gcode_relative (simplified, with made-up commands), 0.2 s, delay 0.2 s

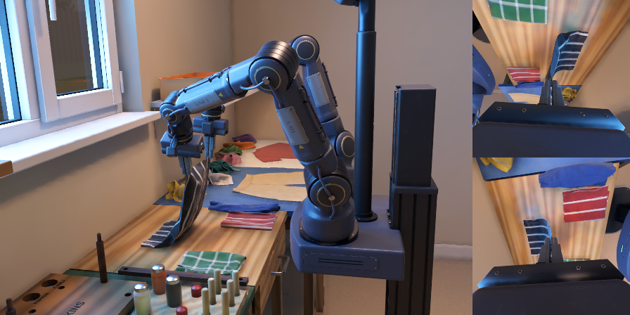R 468 -90 1013, 11 0 -99, -99 0 -11, 2. L 469 124 1015, 10 -47 -88, 99 0 11, 2. Base. Camera -9 1355 1353, 25 -94 -23, -97 -25 -4

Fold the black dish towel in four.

T1 G91 G1 X-1.1 Y0.1 Z-0.1 A0.0 B0.0 C0.0 S5.3
T2 G91 G1 X-0.4 Y0.2 Z-0.7 A0.0 B0.0 C0.0 S5.4
